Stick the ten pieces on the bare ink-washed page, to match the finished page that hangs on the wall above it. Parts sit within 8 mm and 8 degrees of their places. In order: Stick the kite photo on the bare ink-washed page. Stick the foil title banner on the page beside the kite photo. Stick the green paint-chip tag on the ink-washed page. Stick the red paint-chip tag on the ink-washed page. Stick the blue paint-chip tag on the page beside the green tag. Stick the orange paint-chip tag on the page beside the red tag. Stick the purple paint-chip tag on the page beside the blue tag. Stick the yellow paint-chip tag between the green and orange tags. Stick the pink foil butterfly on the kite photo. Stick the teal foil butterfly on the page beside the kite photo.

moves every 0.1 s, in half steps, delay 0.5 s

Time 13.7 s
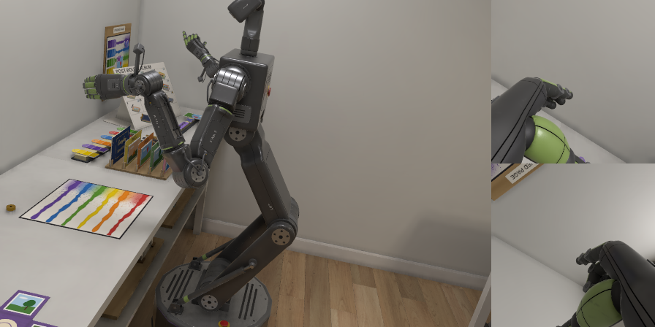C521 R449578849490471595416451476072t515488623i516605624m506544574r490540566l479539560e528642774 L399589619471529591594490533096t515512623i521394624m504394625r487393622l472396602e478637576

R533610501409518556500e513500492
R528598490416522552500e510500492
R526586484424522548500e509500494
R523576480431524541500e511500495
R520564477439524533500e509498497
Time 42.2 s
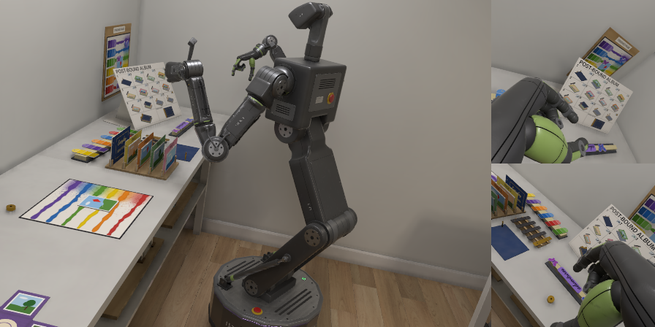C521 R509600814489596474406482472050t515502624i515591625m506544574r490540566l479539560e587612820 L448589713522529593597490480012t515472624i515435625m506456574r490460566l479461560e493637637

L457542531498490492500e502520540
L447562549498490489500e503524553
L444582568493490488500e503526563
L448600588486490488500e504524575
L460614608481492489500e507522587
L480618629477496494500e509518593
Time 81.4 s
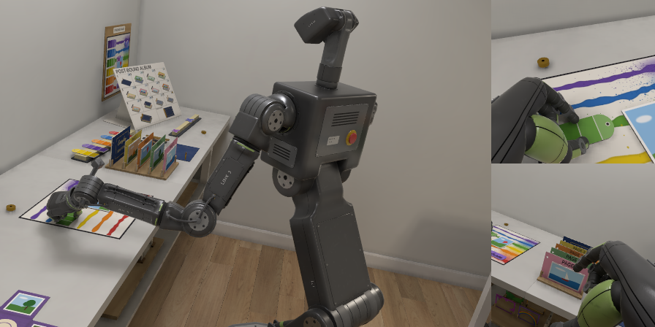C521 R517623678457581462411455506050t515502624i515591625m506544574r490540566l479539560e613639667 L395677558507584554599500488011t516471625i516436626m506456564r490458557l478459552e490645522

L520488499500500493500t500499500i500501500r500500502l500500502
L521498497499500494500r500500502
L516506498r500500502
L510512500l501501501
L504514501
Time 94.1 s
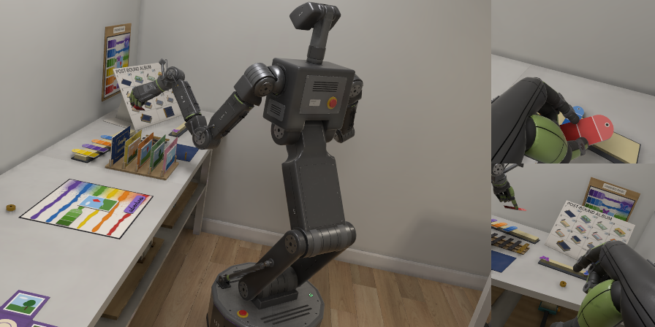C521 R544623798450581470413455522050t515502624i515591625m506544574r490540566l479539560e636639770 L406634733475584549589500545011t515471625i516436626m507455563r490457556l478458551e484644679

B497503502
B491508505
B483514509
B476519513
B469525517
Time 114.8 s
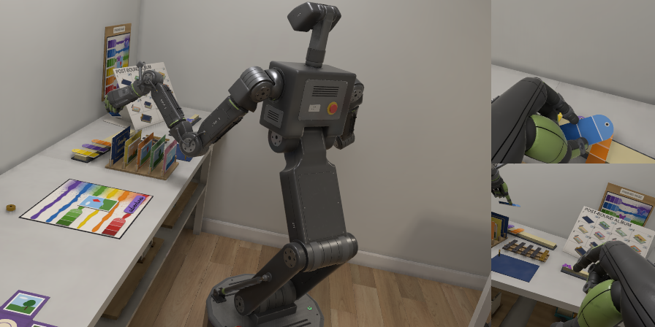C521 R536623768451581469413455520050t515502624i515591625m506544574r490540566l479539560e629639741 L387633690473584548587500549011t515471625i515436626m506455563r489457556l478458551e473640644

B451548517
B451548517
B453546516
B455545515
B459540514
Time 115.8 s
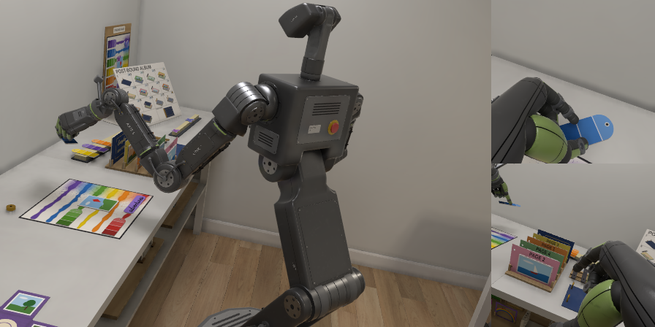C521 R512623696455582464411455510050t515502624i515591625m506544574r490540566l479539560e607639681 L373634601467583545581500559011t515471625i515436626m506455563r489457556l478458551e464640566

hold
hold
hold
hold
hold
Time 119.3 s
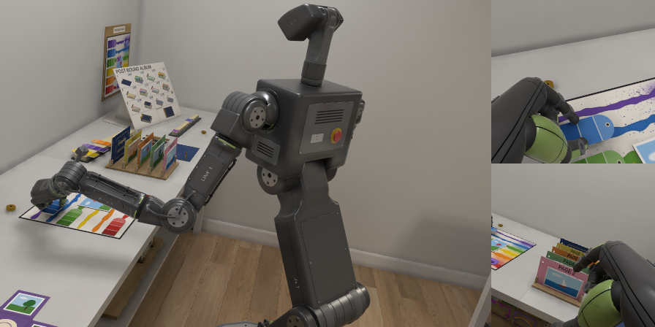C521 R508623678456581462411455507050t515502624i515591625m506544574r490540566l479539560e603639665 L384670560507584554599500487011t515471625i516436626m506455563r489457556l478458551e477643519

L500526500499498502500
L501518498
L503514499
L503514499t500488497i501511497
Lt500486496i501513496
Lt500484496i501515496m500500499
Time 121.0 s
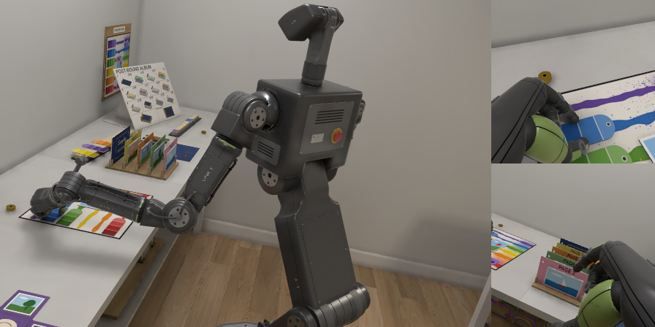C521 R508623678456581462411455507050t515502624i515591625m506544574r490540566l479539560e603639665 L383677560507584554599500487012t516472624i516434625m507456569r490459562l479461556e478644521

L516506498m500500502
L510512500i500501500
L504514501t500499500
L503510499
L504508501
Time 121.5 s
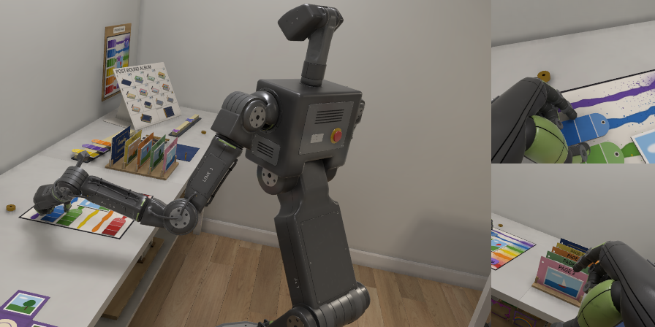C521 R508623678456581462411455507050t515502624i515591625m506544574r490540566l479539560e603639665 L386674560509584554599497487020t515478624i515429625m507457572r490459566l478461559e479644520

hold
Li499500500
L504504501
L504492501501500503500
L504476501501500506500i499500500
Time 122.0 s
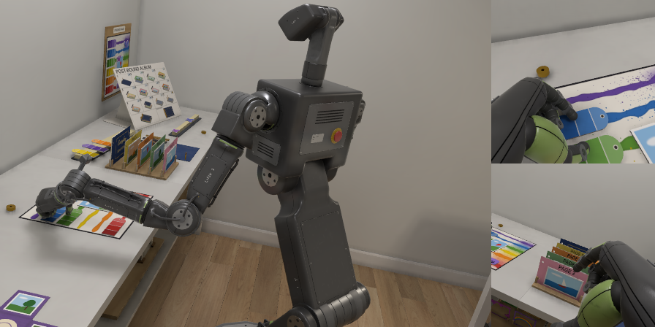C521 R508623678456581462411455507050t515502624i515591625m506544574r490540566l479539560e603639665 L387676560509584554599497488019t515477624i516430625m507457574r490459566l478461559e480645520

L503452502499494504500
L504434505496488502500
L503418509494482501500
L500408517494476501500
L499404526496472499500
L496408534494472498500
L494418542492470497500
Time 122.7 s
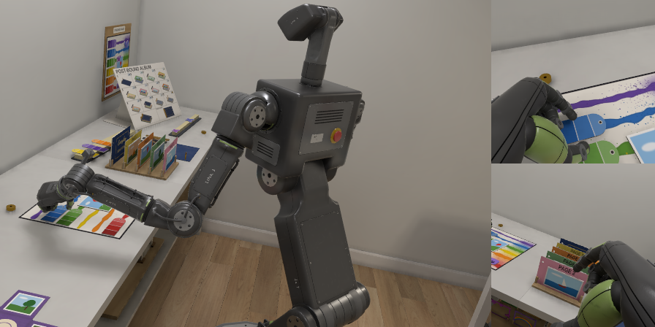C521 R508623678456581462411455507050t515502624i515591625m506544574r490540566l479539560e603639665 L387668561504584553600500492019t515477624i515430625m507457574r490459566l478461559e482645519

L489426548492468497500
L487440554494468498500
L486452560494468498500
L487468566493468496500
L485480565493470496500
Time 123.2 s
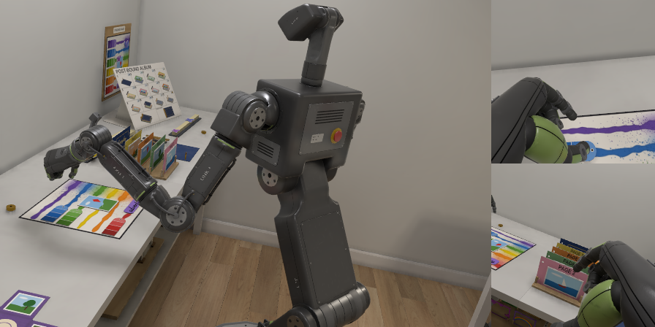C521 R508623678456581462411455507050t515502624i515591625m506544574r490540566l479539560e603639665 L385645568491588548598500517019t515477624i515430625m507457574r490459566l478461559e474643525

L491488542496482499500
hold
hold
hold
hold
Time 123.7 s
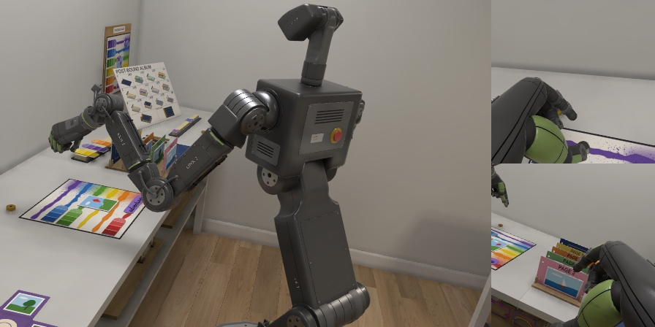C521 R508623678456582462411455507050t515502624i515591625m506544574r490540566l479539560e603639665 L381634582482590539590500543019t515477624i515430625m507457574r490459566l478461559e463639538

hold
L502500501
hold
hold
hold
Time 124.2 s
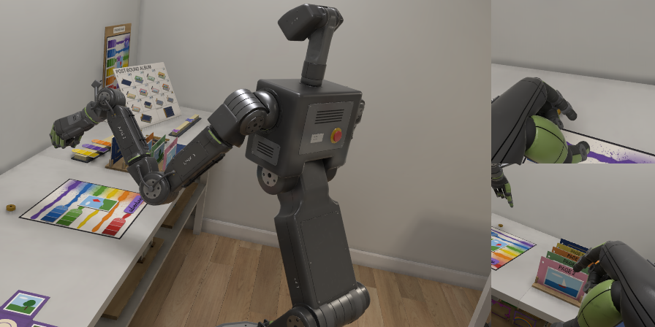C521 R508623678456581462411455507050t515502624i515591625m506544574r490540566l479539560e603639665 L380633586479591536588501548019t515477624i515430625m507457574r490459566l478461559e460638544

B501499500
B505494501
B510488503
B515481505
B520475506
B525469507
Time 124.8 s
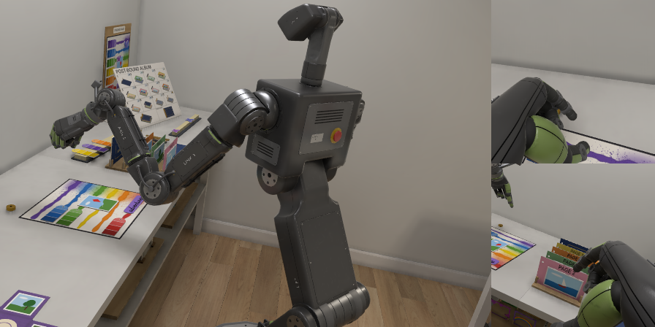C521 R508623678456581462411455507050t515502624i515591625m506544574r490540566l479539560e603639666 L380634586480591537588501548019t515477624i515430625m507457574r490459566l478461559e460638544

B529464508
B533460510
B536456511
B539452511
B541449512
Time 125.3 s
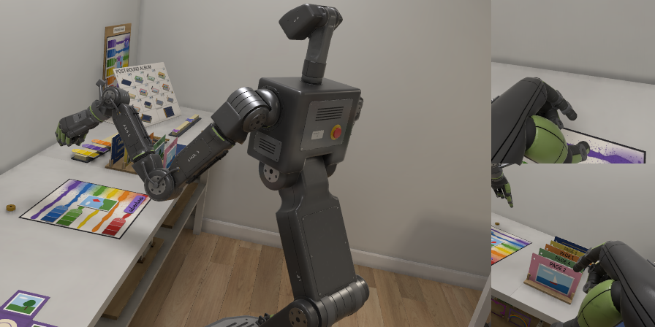C521 R509623691457581462411455506050t515502624i515591625m506544574r490540566l479539560e604639680 L383633596479591536587501549019t515477624i515430625m507457574r490459566l478461559e463638556

B543448512
B545445513
B545444513
B546444514
B545445513
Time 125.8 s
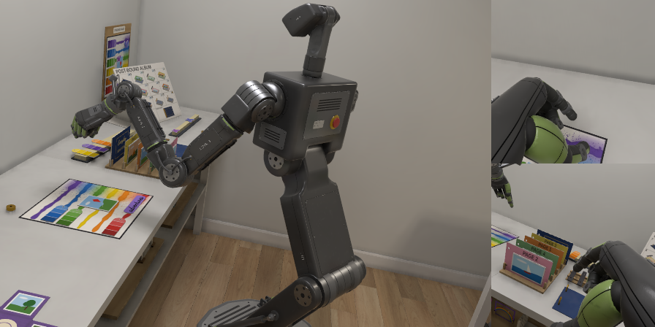C521 R509623716458582460411455502050t515502624i515591625m506544574r490540566l479539560e605639705 L386634618478591535585501552019t515477624i515430625m507457574r490459566l478461559e467638577

B544446513
B542448512
B540452511
B537455511
B533459510
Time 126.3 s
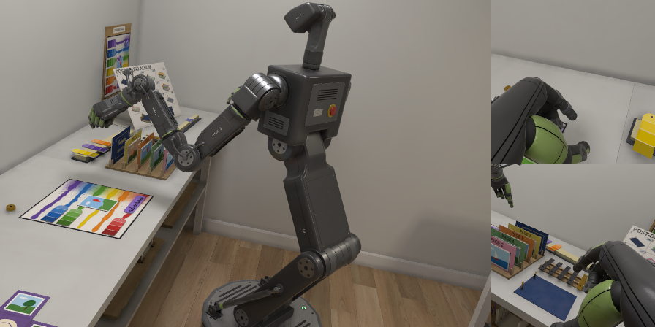C521 R508623752460581458411455498050t515502624i515591625m506544574r490540566l479539560e604639745 L391633647476591534583501556019t515477624i515430625m507457574r490459566l478461559e474638609

B530463509
B525469507
B521475506
B516481505
B511486503
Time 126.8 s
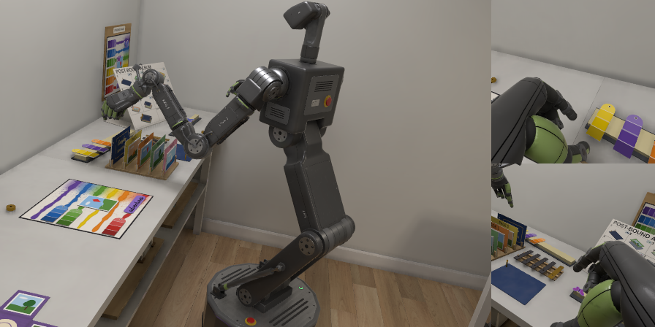C521 R506623783462581456411455494050t515502624i515591625m506544574r490540566l479539560e602639781 L393633674474591533580501560019t515477624i515430625m507457574r490459566l478461559e478638640

B505492502
hold
hold
hold
hold
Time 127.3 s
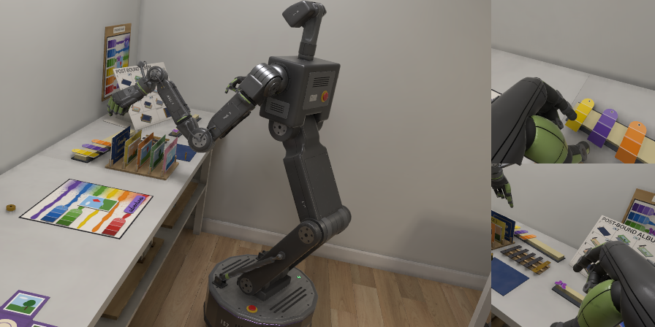C521 R504623800463581455411455492050t515502624i515591625m506544574r490540566l479539560e600639802 L394633688474591532579501562019t515477624i515430625m507457574r490459566l478461559e479638658

hold
hold
hold
hold
hold
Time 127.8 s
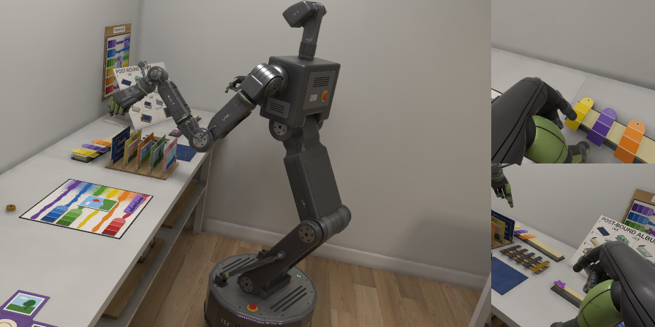C521 R504623800463582455411455492050t515502624i515591625m506544574r490540566l479539560e600639805 L394634688474591533578501562019t515477624i515430625m507457574r490459566l478461559e480638660

hold
L485502522499486497500
L470508545497474493500
L464514553494468494500
L466522550494468494500
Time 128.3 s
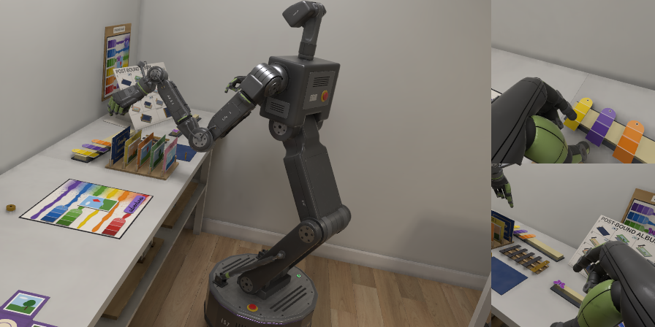C521 R504623801463581455411455492050t515502624i515591625m506544574r490540566l479539560e600639805 L394634688474591532579501562019t515477624i515430625m507457574r490459566l478461559e480638660

L471530543496468495500
L474540538496468495500
L479550531496468495500
L483560529497468493500
L483568525497470493500
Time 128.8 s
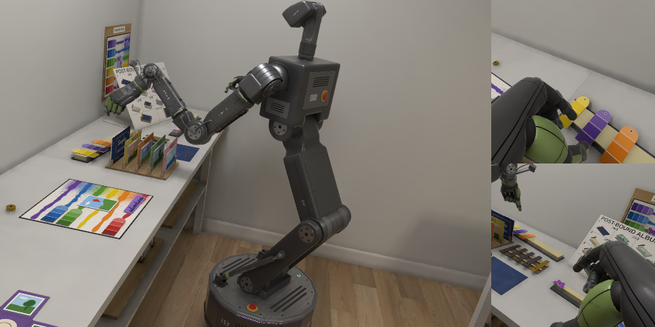C521 R504623801463581455411455492050t515502624i515591625m506544574r490540566l479539560e600639805 L387637698472593524564500577019t515477624i515430625m507457574r490459566l478461559e473633674

L487572520497470493500
L495564511499476494500
L501552506499482497500
L503528499499490497500
L501506498
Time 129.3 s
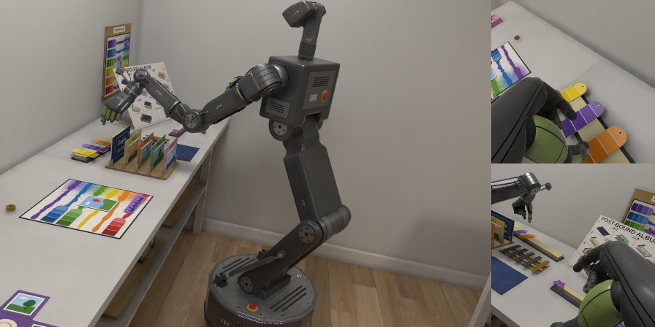C521 R504623801463581455411455492050t515502624i515591625m506544574r490540566l479539560e600639805 L381650706471595513541500591019t515477624i515430625m507457574r490459566l478461559e470628686

L501498498500500500500
hold
L502500501
L496512507
L489524512503502499500
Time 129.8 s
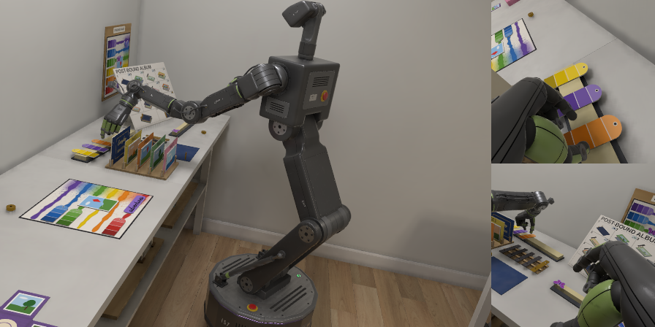C521 R504623801463581455411455492050t515502624i515591625m506544574r490540566l479539560e600639805 L379663708473596507525500597019t515477624i515430625m507457574r490459566l478461559e468622695

L491526506
L498522499
L503516492
L504512491
L502506494
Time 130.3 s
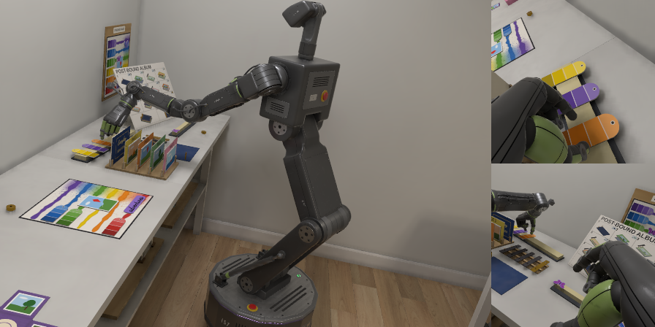C521 R504623801463581455411455492050t515502624i515591625m506544574r490540566l479539560e600639805 L378665709473596507525500597019t515477624i515430625m507457574r490459566l478461559e467621695

hold
Li500499500
hold
L503500499t500496500
L503498499
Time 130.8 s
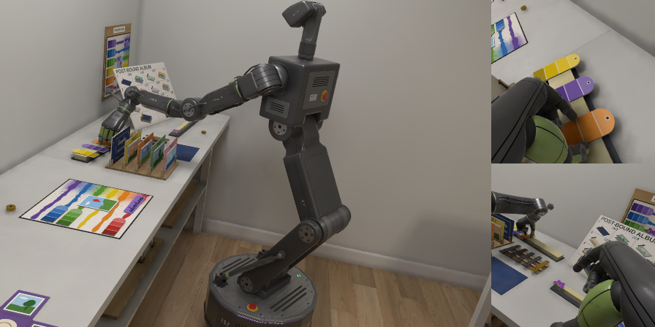C521 R504623801463581455411455492050t515502624i515591625m506544574r490540566l479539560e600639805 L377671709473596508526499596018t515477624i515430625m507457574r490459566l478461559e467620696

L503496499t500496500
Lt500496500
L503496499t500496500
Lt500496500
L503496499t500496500
Lt500497500
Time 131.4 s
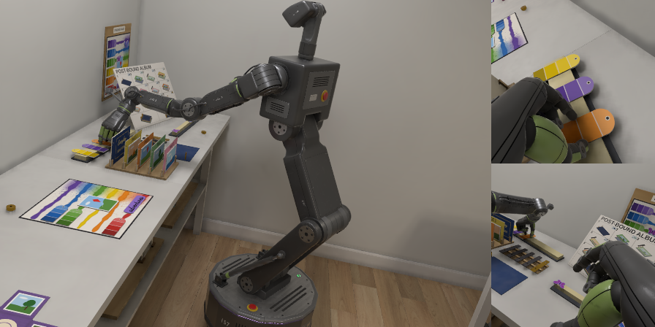C521 R504623801463581455411455492050t515502624i515591625m506544574r490540566l479539560e600639805 L377670709474596508526499597015t515473624i515430625m507457574r490459566l478461559e467619696

Lt500499500
Lt500495498i501506499
Lt501489496i502512497m500500497r500500497l501500498
Lt501484494i502516496
Lm500500497r500500497l501499497
Lm500500497r500500497
Lt502485495m500500497l501500498
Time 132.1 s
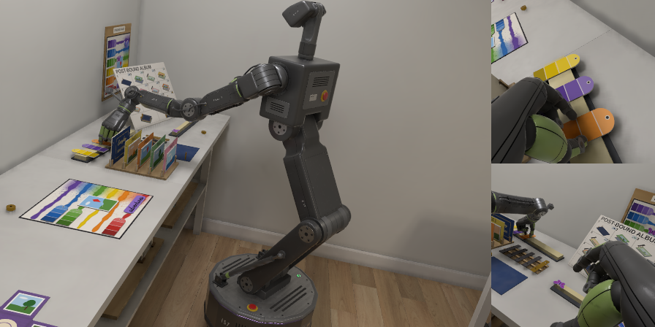C521 R504623801463581455411455492050t515502624i515591625m506544574r490540566l479539560e600639805 L378670709474596508526499596011t515469625i515430625m507457574r490459566l478461559e467620696

L502496497m500500497r500500497l500500498
Lm500500497l500500498
Lm500500497r500499497l500500498
hold
Lm500500497r500499497l500499498
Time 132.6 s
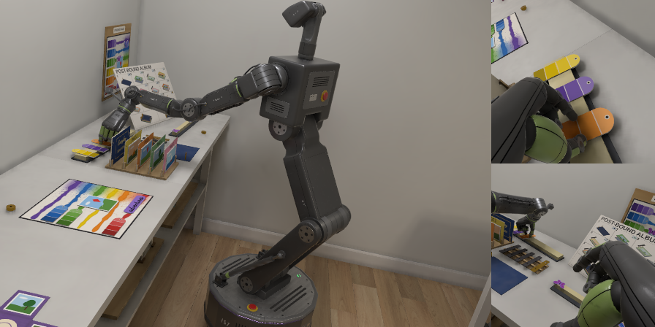C521 R504623801463581455411455492050t515502624i515591625m506544574r490540566l479539560e600639805 L378670709474596508526499596009t515467624i515431625m507456570r490459562l479460556e467620696

hold
L503494499
L503488499m500499499r500499499l500499499
L503480499
L504474498
L503460495499506502500
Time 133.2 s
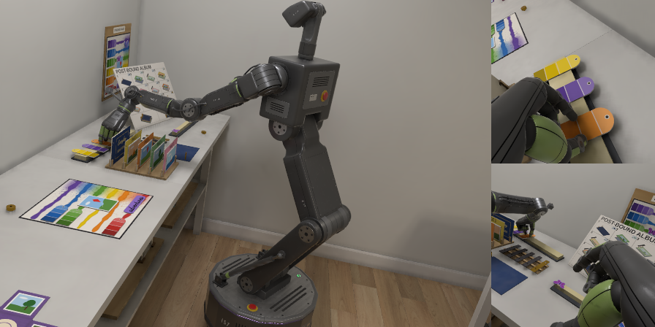C521 R504623801463581455411455492050t515502624i515591625m506544574r490540566l479539560e600639805 L378670709474596508526499596009t515467624i515431625m507456564r490459557l478459552e467620696

L503444492499518502500
L503430488499528502500
L508426481499534502500e504524455
L511430476499536502500
L512434472500536500500
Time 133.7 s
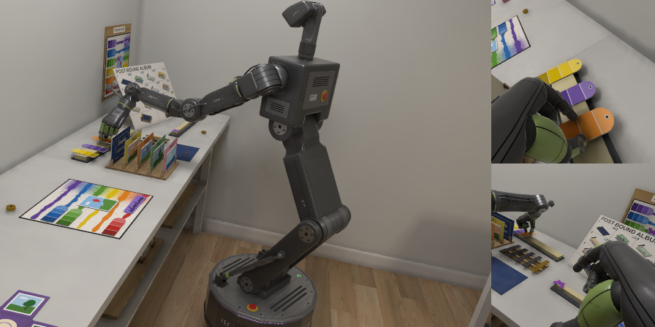C521 R504623801463581455411455492050t515502624i515591625m506544574r490540566l479539560e600639805 L378665709473596508528499596009t515467624i515431625m507455563r490458556l478458551e467621695

L511440469500536500500
L514448466499536502500
L515456460500536500500
L518460456500536500500
L518466452500536500500
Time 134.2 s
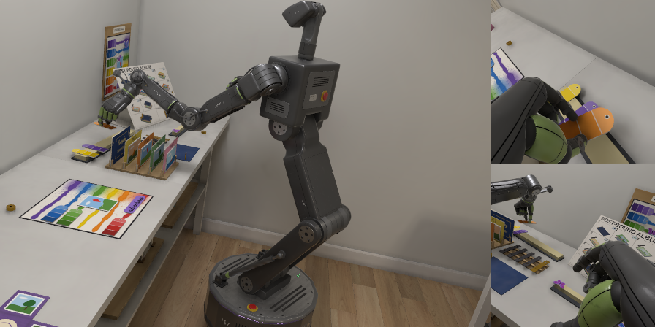C521 R504623801463581455411455492050t515502624i515591625m506544574r490540566l479539560e600639805 L379649705476596514552500585009t515467624i515431625m507455563r490458556l478458551e469626686

L519474450500536500500
L521478447499536502500
L523484445499534502500
L519490457500526500500
L510494478500514500500
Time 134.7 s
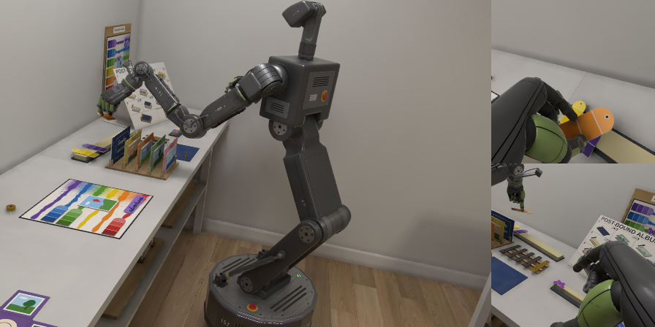C521 R504623801463581455411455492050t515502624i515591625m506544574r490540566l479539560e600639805 L383637695482596521577500564009t515467624i515431625m507455563r490458556l478458551e470630672

hold
hold
L503498502
B499503504
B496512515
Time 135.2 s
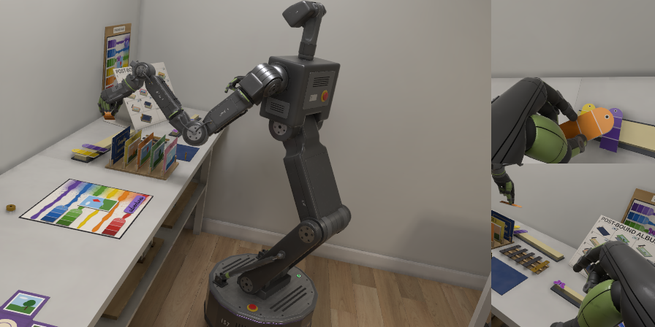C521 R504623801463581455411455492050t515502624i515591625m506544574r490540566l479539560e600639805 L388633682489596525592500539009t515467624i515431625m507455563r490458556l478458551e474631656

B492525530
B487538545
L494504484503500499500 B484546556
B482551563
B481553565
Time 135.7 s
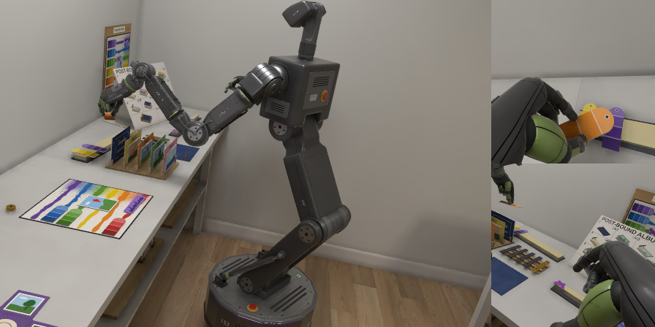C521 R502623799464581454411455491050t515502624i515591625m506544574r490540566l479539560e598639803 L388633679488596524592501540009t515467624i515431625m507455563r490458556l478458551e474631652

B482551562
B484544554
B488534543
B492523530
B497510513
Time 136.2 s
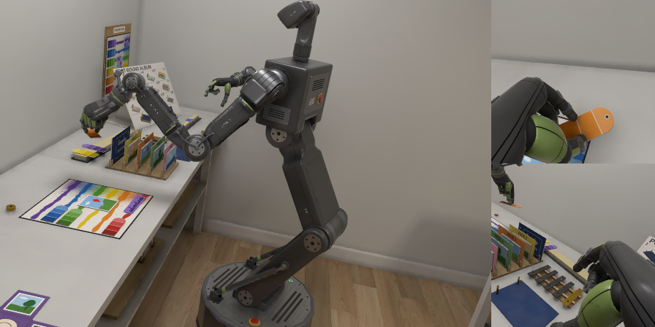C521 R479623762473582449414455474050t515502624i515591625m506544574r490540566l479539560e576639788 L389634622484596523583500556009t515467624i515431625m507455563r490458556l478458551e478631619

hold
hold
hold
L503500492
hold
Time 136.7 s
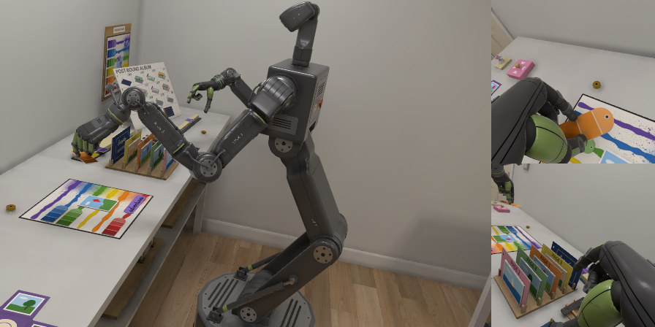C521 R466622727482582445420455461050t515502624i515591625m506544574r490540566l479539560e555639766 L399633575481596520573500569009t515467624i515431625m507455563r490458556l478458551e488631583

hold
hold
hold
L521500483500516500500
L539504464500530500500
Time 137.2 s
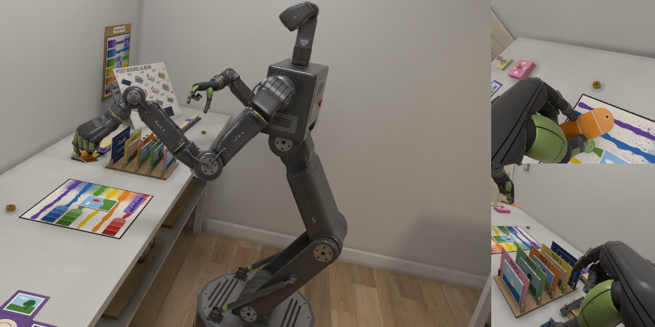C521 R466623728481581445420455461050t515502624i515591625m506544574r490540566l479539560e554639766 L399633576481596520573500569009t515467624i515431625m507455563r490458556l478458551e488631582

L546510454500536500500
L542516456499536502500
L539526461499536502500
L535534466500538500500
L530542470500536500500
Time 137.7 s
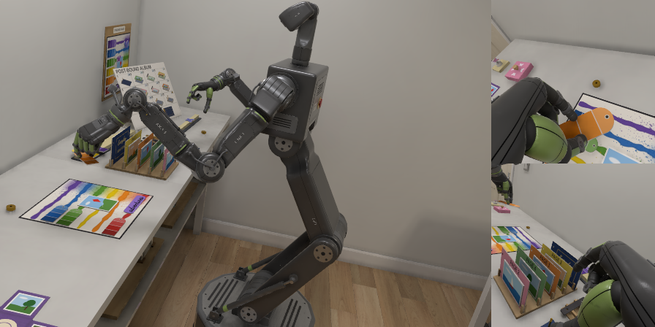C521 R465623728481581445420455461050t515502624i515591625m506544574r490540566l479539560e554639765 L403634572483596522580500561009t515467624i515431625m507455563r490458556l478458551e493632578

L529550471500536500500
L527560475499536502500
L523566477499538502500
L518574483498536499500
L513578487498534499500
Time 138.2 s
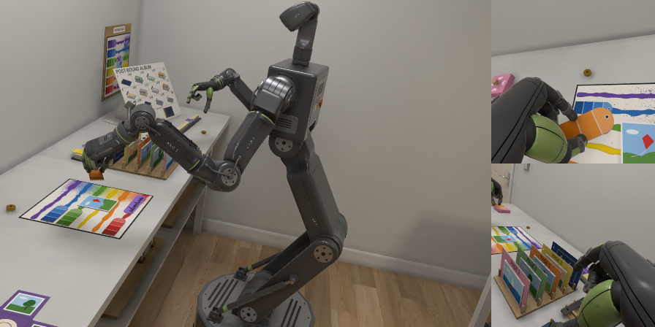C521 R466623728481581445420455461050t515502624i515591625m506544574r490540566l479539560e554639765 L412641563491596526594500533009t515467624i515431625m507455563r490458556l478458551e502633571

L508572491499530502500
L505558496499524502500
L503530499499514502500
L504508501
hold
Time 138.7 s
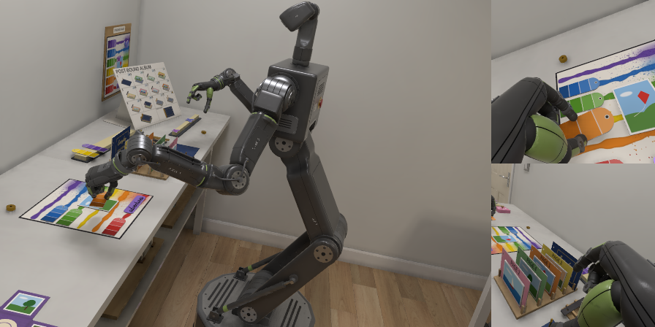C521 R466623728481581445420455461050t515502624i515591625m506544574r490540566l479539560e554639765 L418662556501596528600499497009t515467624i515431625m507455563r490458556l478458551e508634567

hold
hold
hold
L501498503
hold
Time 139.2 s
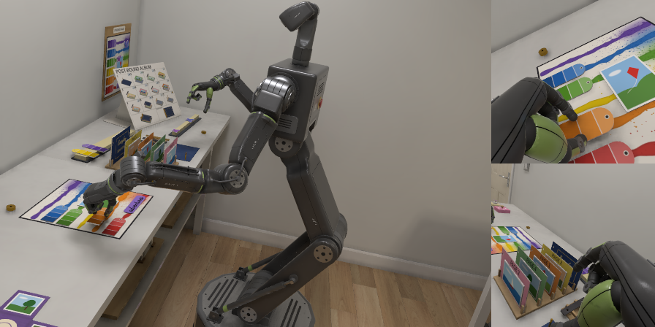C521 R466623728481581445420455461050t515502624i515591625m506544574r490540566l479539560e554639765 L419670555504596527599500485009t515467624i515431625m507455563r490458556l478458551e507633567

hold
L502496501
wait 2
L502512501
L501526503
L501530503
L502522501
L502516501
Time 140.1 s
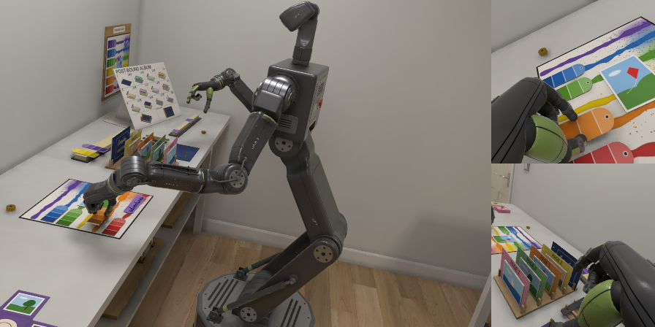C521 R466623728481581445420455461050t515502624i515591625m506544574r490540566l479539560e554639765 L418670556504596527599500486009t515467624i515431625m507455563r490458556l478458551e507633568

L502512501
hold
L503508499
hold
hold
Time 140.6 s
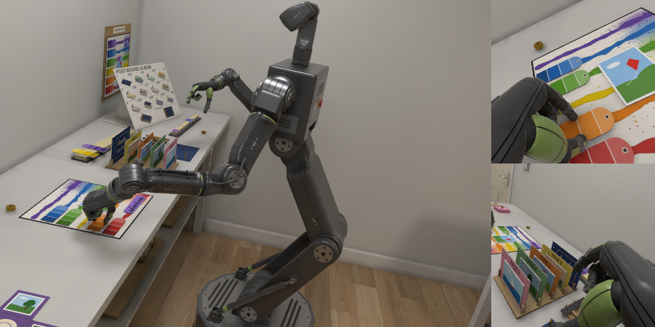C521 R466623728481581445420455461050t515502624i515591625m506544574r490540566l479539560e554639765 L418677556504596528599500485009t515467624i515431625m507455563r490458556l478458551e507634569

L503506502r500499500
R501498498 L503504502t500491497i501511497m500500502r500500502l500501501
Lt499501499i500504499m500501507r500502506l500501502
L502500501t499508500i500499500m500502508r500502505l501502507
L504490501t499509501i500498501m499500506r500502507
L502480501t500510502i500497501m500500502
L491478503499500504500t500505501m500500502r500500504l501501502
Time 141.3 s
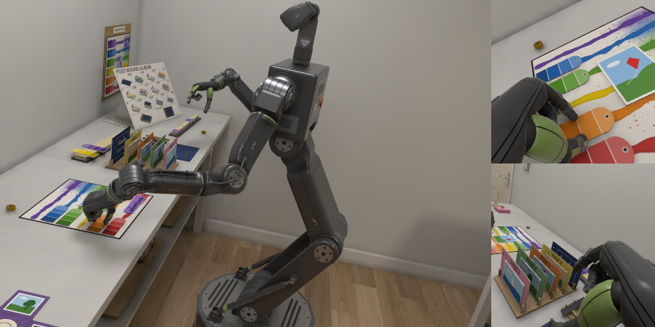C521 R466623728481581445420455461050t515502624i515591625m506544574r490540566l479539560e554639765 L418677556504596527599501485009t516467624i515431625m507455563r490457556l478458551e507634569

L479486505502500508500t500501500m500500502l500500501
L479498505i500501500m500500502l500500501
L485506504m500500502
L492512502
L499514502
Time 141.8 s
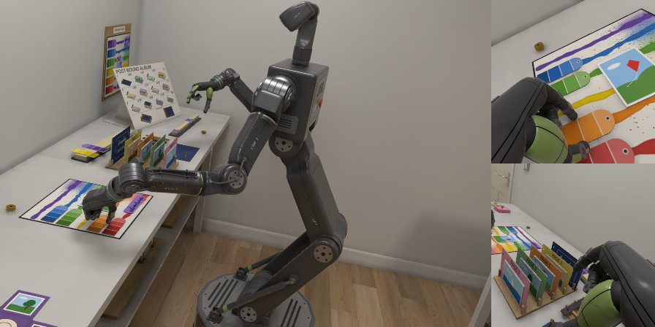C521 R466623728481581445420455461050t515502624i515591625m506544574r490540566l479539560e554639765 L417675556503596527599501485020t515478625i515429626m507457571r490460565l479461558e506634569

L503508502m500499501
Lt499499500
L503508502
hold
L503506502
